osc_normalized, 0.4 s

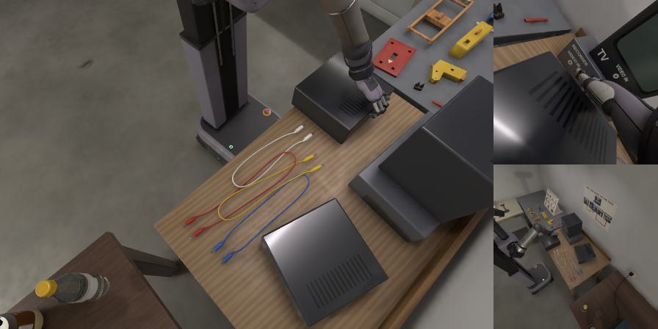R 520 35 848, 1 0 -100, 100 -8 1, 0, tips 54 80 67, 20 76 89, 4 76 94, -12 75 90. Base. Camera 601 -578 1560, -28 29 -92, 74 67 -2

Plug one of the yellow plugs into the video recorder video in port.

[-0.037, 0.004, 0.000, 0.000, 0.000, 0.000, 1.00, 0.000, 0.000, 0.000, -0.003, -0.032, -0.016, -0.002, -0.023, -0.004, 0.002, -0.038, -0.022, -0.002, 0.000, 0.000]
